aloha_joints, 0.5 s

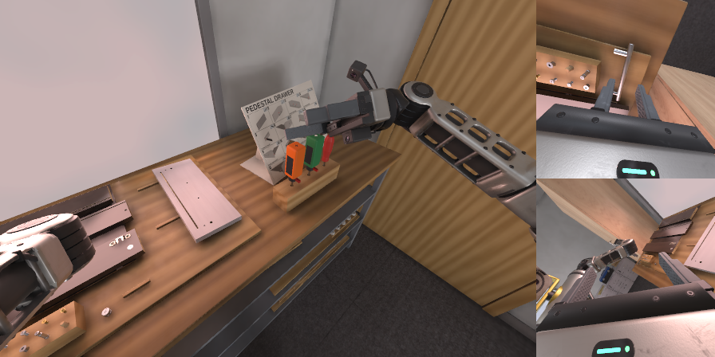R joints 55 49 -44 97 145 -67 -27, 429 -94 380, -15 98 -8, 77 7 -64, 110. L joints 62 8 99 112 117 96 -87, 173 541 85, 0 0 -100, -57 82 0, 37. Torso joints 479. Base. Camera 124 -9 540, 75 -8 -66, -10 -99 0
[1.082, 0.146, 1.733, 1.951, 2.050, 1.672, -1.511, 0.33, 0.960, 0.861, -0.763, 1.691, 2.536, -1.177, -0.472, 1.00, 0.479, 0.000, 0.000, 0.000]

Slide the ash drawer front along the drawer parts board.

[1.081, 0.151, 1.734, 1.951, 2.050, 1.674, -1.516, 0.33, 0.961, 0.858, -0.764, 1.691, 2.534, -1.174, -0.471, 1.00, 0.479, 0.000, 0.000, 0.192]
